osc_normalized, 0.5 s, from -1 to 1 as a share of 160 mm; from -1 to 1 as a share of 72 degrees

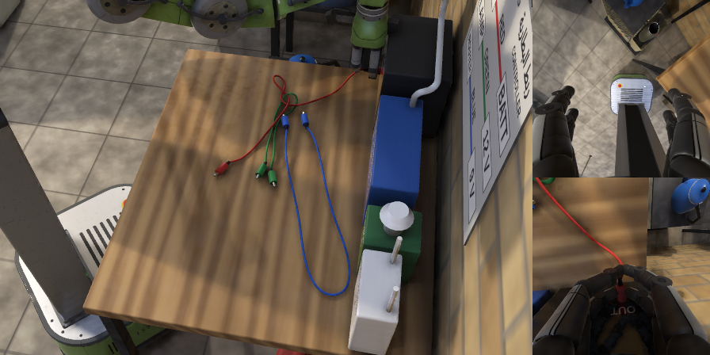R 630 -320 55, 6 1 -100, 74 67 5, 0, tips 18 -1 146, 18 8 148, -18 11 145, -18 -12 145. L 370 119 138, 0 0 -100, 0 -100 0, 126, tips 18 74 147, 18 -74 147, -18 -74 147, -18 74 147. Base. Camera -70 -1006 934, 33 51 -80, 83 -56 -1

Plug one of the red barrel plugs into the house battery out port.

[-0.035, 0.035, -0.016, 0.000, 0.000, 0.000, 1.00, 0.000, 0.000, 0.000, 0.000, 0.000, 0.000, 0.000, 0.000, 0.000, 0.000, 0.000, 0.000, 0.003, -0.003, -0.001, 0.000, 0.000, 0.000, -1.00, 0.000, 0.000, 0.000, 0.000, 0.000, 0.000, 0.000, 0.000, 0.000, 0.000, 0.000, 0.000, 0.002, -0.001, 0.000]
